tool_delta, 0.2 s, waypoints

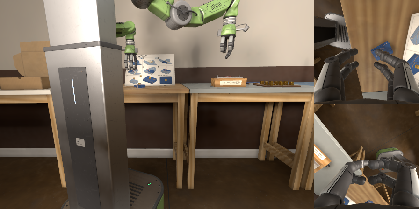R 371 -81 832, 0 100 0, -52 0 -85, 0, tips 1 0 147, 18 11 109, -18 11 109, -18 -11 108. L -178 -28 1065, 0 100 0, 16 0 99, 40, tips 18 28 147, 18 -29 147, -18 -28 147, -18 28 147. Base. Camera 909, 0 21 98, 100 1 0

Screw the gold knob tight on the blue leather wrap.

done
